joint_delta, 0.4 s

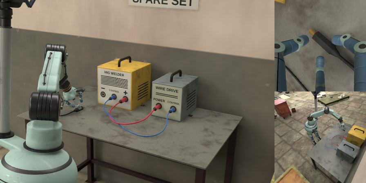R joints -43 56 70 126 -34 84, 575 432 44, 56 0 -83, -83 0 -56, 50, tips 0 -33 147, 28 16 146, -29 16 146. Torso joints 285. Camera -904 -1107 840, 77 56 -32, 59 -80 2

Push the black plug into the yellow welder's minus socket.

R501525490482509521492t500505500i496498500m504498500
